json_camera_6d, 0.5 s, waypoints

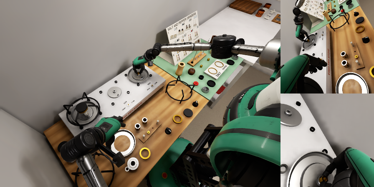R -13 -147 954, -1 59 81, -98 -18 11, 1, tips 14 35 124, 17 58 126, 6 43 67, -10 40 59, -21 40 54. L -98 172 548, -2 59 81, -42 73 -54, 96, tips 15 12 123, 21 -106 124, 4 -106 125, -13 -107 122, -28 -104 102. Base. Camera 790, 2 -59 -81
{"right": {"position": [-0.013, -0.147, 0.954], "rotation": [-0.207, 0.791, -0.576, -0.978, -0.176, 0.110], "gripper": 0.001, "thumb": [0.014, 0.035, 0.124], "index": [0.017, 0.058, 0.126], "middle": [0.006, 0.043, 0.067], "ring": [-0.010, 0.040, 0.059], "little": [-0.021, 0.040, 0.054]}, "left": {"position": [-0.098, 0.172, 0.548], "rotation": [0.908, 0.348, -0.231, -0.417, 0.731, -0.540], "gripper": 0.096, "thumb": [0.015, 0.012, 0.123], "index": [0.021, -0.106, 0.124], "middle": [0.004, -0.106, 0.125], "ring": [-0.013, -0.107, 0.122], "little": [-0.028, -0.104, 0.102]}, "base": [0.000, 0.000, 0.000]}

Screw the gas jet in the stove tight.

{"right": {"position": [-0.013, -0.147, 0.953], "rotation": [-0.587, 0.650, -0.482, -0.810, -0.483, 0.333], "gripper": 0.000, "thumb": [0.019, 0.062, 0.112], "index": [0.022, 0.028, 0.111], "middle": [0.006, 0.044, 0.063], "ring": [-0.010, 0.040, 0.057], "little": [-0.021, 0.041, 0.052]}, "left": {"position": [-0.097, 0.173, 0.547], "rotation": [0.908, 0.349, -0.230, -0.417, 0.731, -0.540], "gripper": 0.096, "thumb": [0.015, 0.012, 0.123], "index": [0.021, -0.106, 0.124], "middle": [0.004, -0.106, 0.125], "ring": [-0.013, -0.107, 0.122], "little": [-0.028, -0.104, 0.102]}, "base": [0.000, 0.000, 0.000]}
